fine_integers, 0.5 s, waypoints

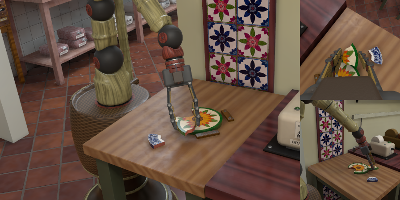R 542 -245 68, 31 -31 -90, -80 -59 -8, 58. Camera 1159 -1256 740, -54 72 -44, 83 55 -11
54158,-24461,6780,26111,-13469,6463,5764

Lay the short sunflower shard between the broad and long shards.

48483,-16427,6787,20336,-19803,5343,5364
